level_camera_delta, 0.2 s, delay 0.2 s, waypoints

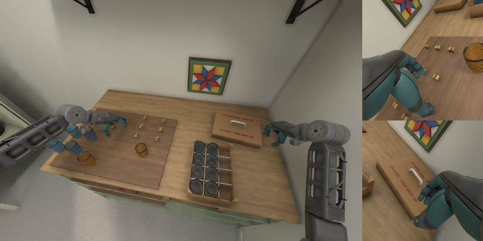R 413 539 340, 0 100 0, -17 0 99, 34, tips 15 22 124, 23 71 125, 6 71 125, -10 41 67. L -334 578 420, 0 100 0, -71 0 -71, 70, tips 15 -4 124, 24 -89 126, 6 -89 126, -10 -40 66. Base. Camera 1574, 0 76 64, 100 0 0

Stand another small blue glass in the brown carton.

R500500500500500500501t500500500i500500500m500500500r500499500 L344500523499496500501t500500500i500499500m500499500r500500500 B500500500
